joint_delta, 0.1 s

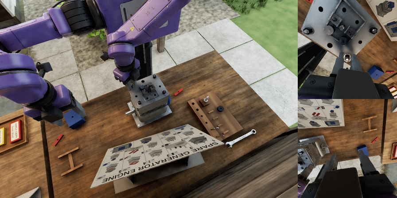R joints 132 87 68 119 -27 -136 85, 390 -383 1125, 0 0 -100, -1 -100 0, 60. L joints 132 -16 68 96 -28 -69 138, 295 -159 1020, 0 0 -100, 47 -88 0, 22. Torso joints 797. Base. Camera 643 -215 1539, -43 16 -89, 42 91 -4

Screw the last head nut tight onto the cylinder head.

L498500500499499499496478 B500500500
